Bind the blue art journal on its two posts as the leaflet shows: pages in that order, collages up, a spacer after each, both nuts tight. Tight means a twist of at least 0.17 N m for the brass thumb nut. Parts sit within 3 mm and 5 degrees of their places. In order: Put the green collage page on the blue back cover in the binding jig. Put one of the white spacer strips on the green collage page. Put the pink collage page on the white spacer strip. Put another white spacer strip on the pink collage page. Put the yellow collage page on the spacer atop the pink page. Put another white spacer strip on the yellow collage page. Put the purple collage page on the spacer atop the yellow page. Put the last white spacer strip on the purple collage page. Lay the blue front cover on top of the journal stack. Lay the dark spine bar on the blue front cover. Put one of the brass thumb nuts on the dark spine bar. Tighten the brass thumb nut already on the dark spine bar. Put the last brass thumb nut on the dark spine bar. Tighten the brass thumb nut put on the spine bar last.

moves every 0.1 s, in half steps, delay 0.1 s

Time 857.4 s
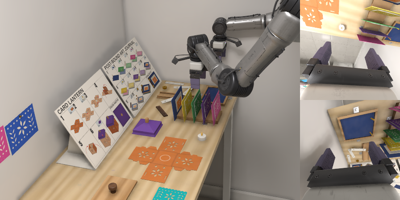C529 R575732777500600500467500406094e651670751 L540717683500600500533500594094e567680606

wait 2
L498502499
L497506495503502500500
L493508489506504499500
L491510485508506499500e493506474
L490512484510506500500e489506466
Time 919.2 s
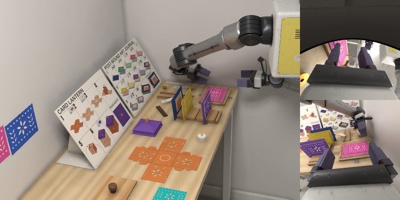C529 R597748755406506535535500594094e710749696 L561760787587539469529410467050e525702731

L482466501518506532490
L473480499520514526500
L466494498519522521500
L463500498521526519500
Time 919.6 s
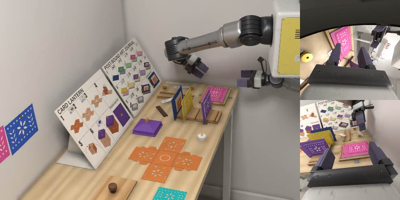C529 R597748755406506535535500594094e710749696 L555755787573560469542423451040e518693728

L461500497522526518500
L458498497522526518500
L458500497522526518500
L460502499522526518500
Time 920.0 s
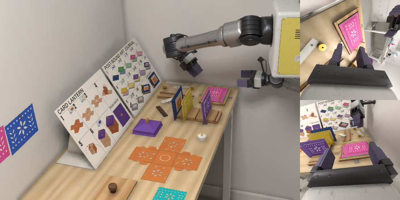C529 R597748755406506535535500594094e710749696 L546755786558575467540439431040e516689726

L462504503522528518500
L462504506522528518500
L464508510522526518500e494484501
L464512512522526518500
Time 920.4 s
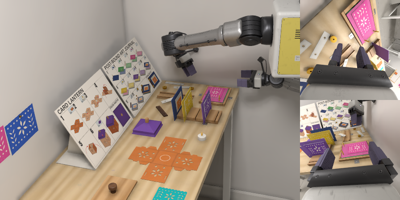C529 R597748755406506535535500594094e710749696 L538756788540586470531457415040e515686726

L467514519522526518500
L467518522521526519500
L470520525522526518500
L470520527522526518500
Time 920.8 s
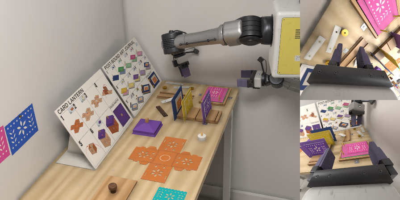C529 R597748755406506535535500594094e710749696 L531760792523595479517475405040e515686726

L469520526522524518500
L469520526522526518500
L470520525522526518500
L471520526520524516500
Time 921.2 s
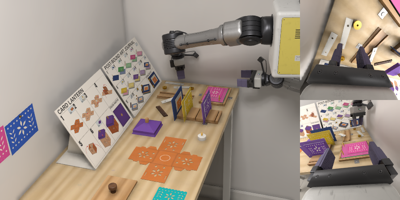C529 R597748755406506535535500594094e710749696 L524765798507599492500492400040e516686727

L478520521517518514500
L488524511511510509500
L495522503505504504500
L499512502
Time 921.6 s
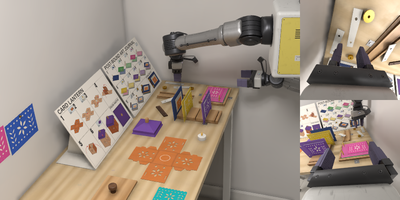C529 R597748755406506535535500594094e710749696 L521769801500600500491500400040e516688727

hold
hold
L500500500
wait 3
L513516497500500500496
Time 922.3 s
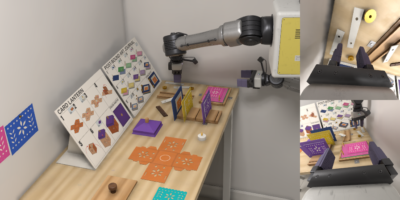C529 R597748755406506535535500594094e710749696 L520770801500600500491500400040e517689727

L523532493
L530542491
L526544493
L517532495
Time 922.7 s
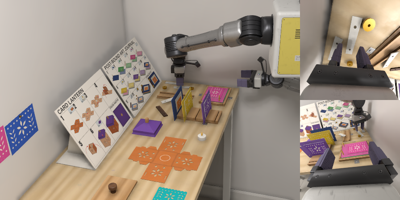C529 R597748755406506535535500594094e710749696 L525777800500600500491500400036e519693728

L504518498
L498512499
L500510500
hold
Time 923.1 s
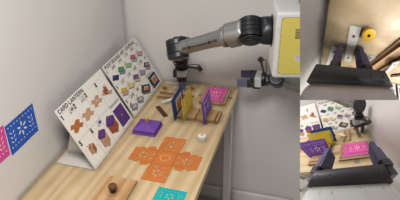C529 R597748755406506535535500594094e710749696 L527780800500600500491500400036e520694729

hold
L500504500
L501500498497500500464
hold
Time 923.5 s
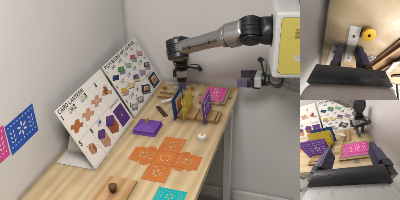C529 R597748755406506535535500594094e710749696 L527780800500600500491500400036e520694729

L500500500500500500500
hold
hold
hold
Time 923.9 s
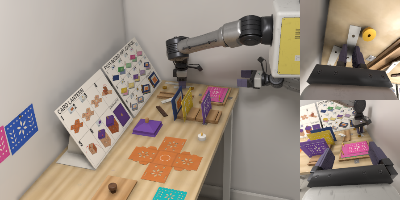C529 R597748755406506535535500594094e710749696 L527780800500600500491500400008e520694729

hold
hold
L501498498
L503480497
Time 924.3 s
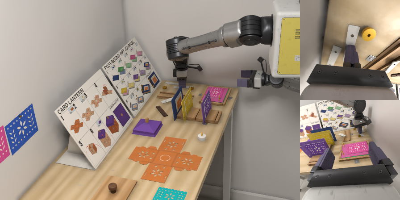C529 R597748755406506535535500594094e710749696 L527780799500600500491500400000e519694728

L508462491500502500500
L526458467500506500500
L552466442500510500500e466458465
L567474426500512500500
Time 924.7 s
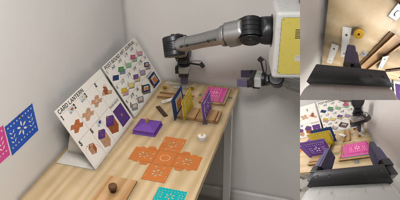C529 R597748755406506535535500594094e710749696 L533772792500600500486500401000e514687723

L570478423498514499500
L570482423498516499500
L571482421498516499500
L571482421498514499500
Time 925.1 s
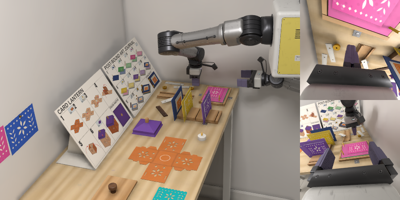C529 R597748755406506535535500594094e710749696 L548767776500600500475500403000e509681716

L570482423500514500500
L561490434500512500500
L551500446498508499500
L533512465498504499500
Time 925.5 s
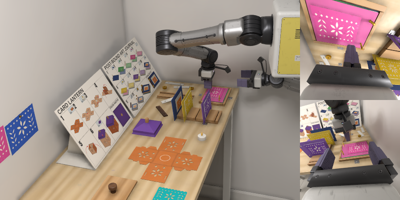C529 R597748755406506535535500594094e710749696 L561765761500600500467500405000e508680713

L519518479
L508514491
hold
hold
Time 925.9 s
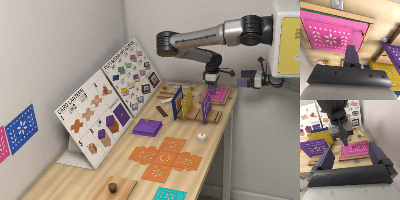C529 R597748755406506535535500594094e710749696 L564768758500600500467500406000e508682714

hold
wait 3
L479492506500496500540
L456486513501490498500
L432488520500484497500
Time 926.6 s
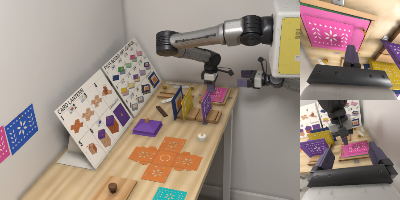C529 R597748755406506535535500594094e710749696 L559766760501600500470501405000e507679712

L414492523498480496500
L406492527499478494500
L403492527501478496500
L403492527501478496500
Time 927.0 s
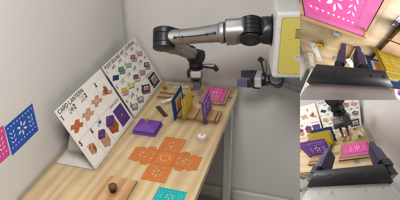C529 R597748755406506535535500594094e710749696 L539764765504600500486501401033e504672707

L403492527500478497500
L403492527500476497500
L402492526501476496500
L401492518501474496500
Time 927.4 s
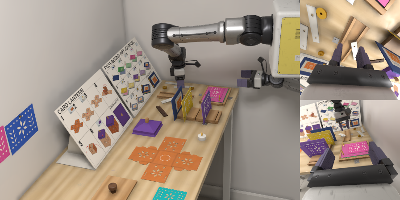C529 R597748755406506535535500594094e710749696 L518763772507600501504501400040e503669706

L402494503501472496500
L412496478499470494500
L427502457499470494500
L460518442500476497500
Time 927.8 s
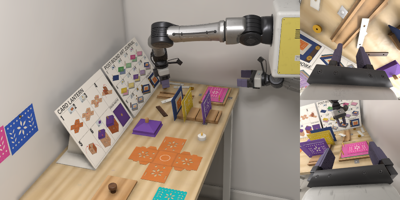C529 R597748755406506535535500594094e710749696 L499762768511599503526500403040e503665703

L491534441501486498500
L507536459500494500500
L507530482
L503516497
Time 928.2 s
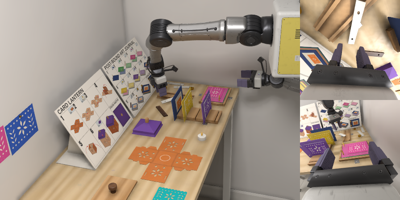C529 R597748754406506535535500594094e710749696 L498769759511599504532500405040e502664701

L500506500
hold
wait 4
L510514500500500500496
L519530502
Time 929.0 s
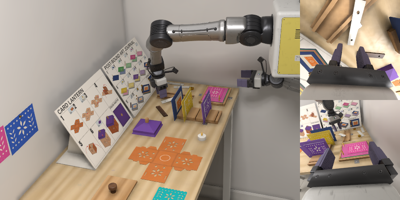C529 R597748755406506535535500594094e710749696 L498770759511599504532500405040e502666702

L523540503
L520540504500498500500
L513532503
L504522501
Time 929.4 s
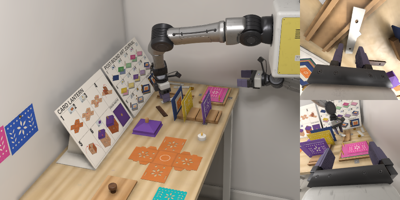C529 R597748755406506535535500594094e710749696 L503778760511599504533500406036e503672704

L500510500
hold
L500502500
L500502500500500500464
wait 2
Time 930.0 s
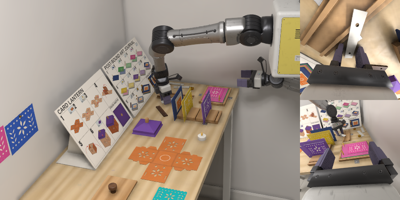C529 R597748755406506535535500594094e710749696 L503780760511599504533500406036e504673704

hold
hold
hold
hold
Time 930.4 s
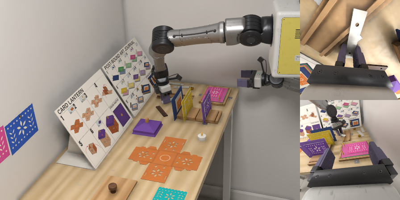C529 R597748755406506535535500594094e710749696 L503780760511599504533500406021e504673705

hold
L500488500
L499466502
L496448517500502500500
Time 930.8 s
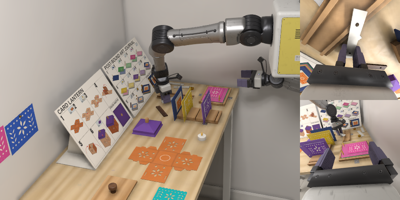C529 R597748755406506535535500594094e710749696 L503777760511599504533500406020e503670704

L492442542500506500500
L507454555500514503500
L538476551499524504500
L568492534501532506500
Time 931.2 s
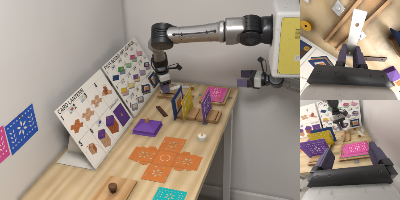C529 R597748755406506535535500594094e710749696 L506767770510599503523500403020e503670705

L584498511501534506500
L589496492501532506500
L592494482501530506500
L595492474499530504500
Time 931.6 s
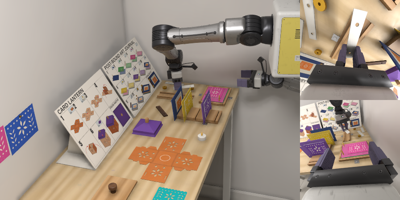C529 R597748755406506535535500594094e710749696 L525766769505600501498501400020e504671706

L595492471499530504500
L595492471499528504500
L594492473499528504500e506512518
L584498475499524504500
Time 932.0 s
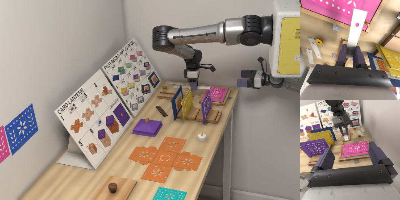C529 R597748755406506535535500594094e710749696 L546765763502600500476500403020e505673708

L569504484500518503500
L551514487499512502500
L531518494500506500500
L514516498
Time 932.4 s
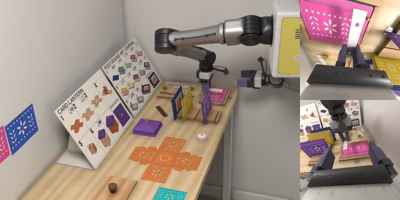C529 R597748755406506535535500594094e710749696 L557767760500600500467500406020e507678712

hold
hold
hold
hold
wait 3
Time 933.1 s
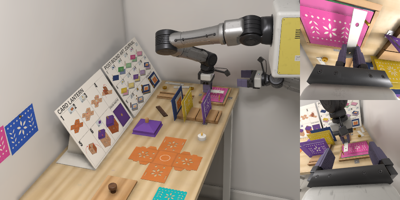C529 R597748755406506535535500594094e710749696 L558768760500600500467500406020e507679713

L496502486
L493504474
L493504471
L495502478
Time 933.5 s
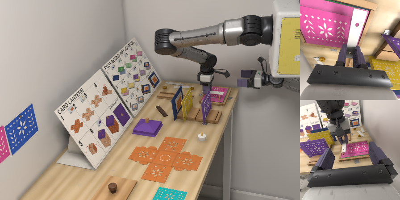C529 R597748754406506535535500594094e710749696 L557768756500600500467500406020e506677710

L496502489
L498504496
L500506500
L501510498
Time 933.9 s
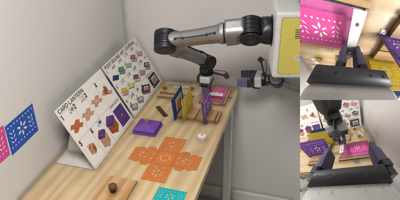C529 R597748755406506535535500594094e710749696 L556769755500600500467500406020e506677710

L500510500
L500510500
hold
L500502500
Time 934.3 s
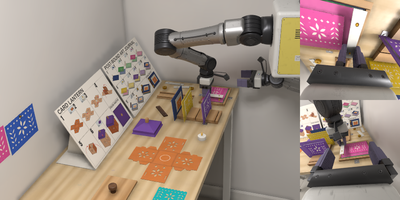C529 R597748755406506535535500594094e710749696 L556771754500600500467500406020e506678710

hold
hold
L500512500
L500524500
L500522500
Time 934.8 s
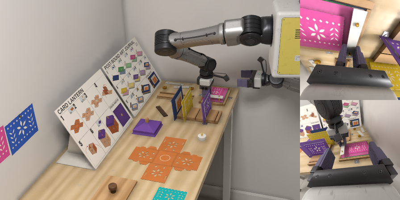C529 R597748755406506535535500594094e710749696 L556774754500600500467500406020e507679711

L500516500500500500510
L500508500
hold
hold
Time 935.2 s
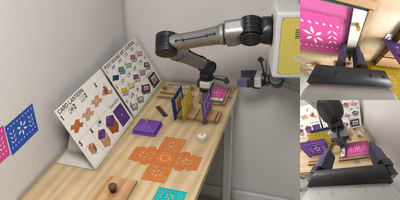C529 R597748755406506535535500594094e710749696 L556776754500600500467500406028e507681711

hold
hold
L500496500
L500476500
L499454502500498500500
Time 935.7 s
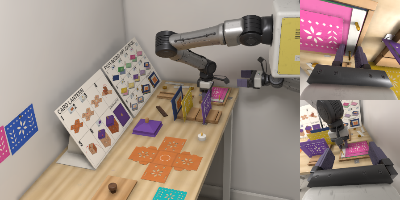C529 R597748755406506535535500594094e710749696 L556775754500600500467500406030e507679711

L493448499500486500500
L488456496498474499500
L485470493496468499500
L483478492496464499500
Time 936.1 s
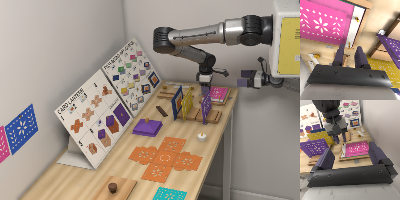C529 R597748755406506535535500594094e710749696 L554765754501600500479500402030e504673707

L482482491498462499500
L481484492498462499500
L482482493496462499500
L484482495497462497500
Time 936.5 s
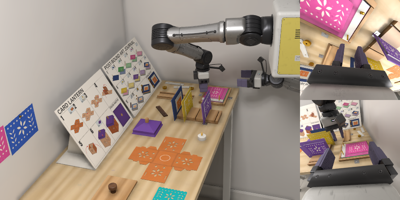C529 R597748754406506535535500594094e710749696 L550761752502600498508498400030e503668704

L482482493498462499500
L481482492498462499500
L482482493496462499500
L482482493496462499500
